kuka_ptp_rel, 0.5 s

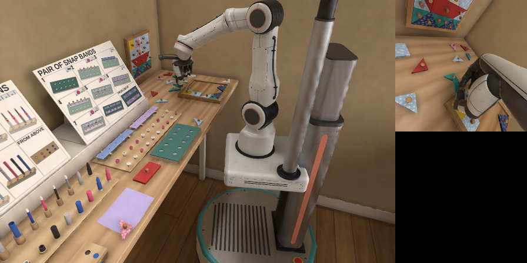R joints 34 -2 120 -53 42 57, 459 -362 56, 1 -4 -100, 29 -96 4, 0, tips 24 51 154, 26 80 157, 9 62 99, -14 58 88, -31 57 80. Torso joints 390. Base. Camera 192 991 640, 10 -84 -54, -99 -12 0

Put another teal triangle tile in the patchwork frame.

PTP_REL {A1 12.44, A2 -4.07, A3 4.09, A4 31.39, A5 -14.31, A6 -42.30}
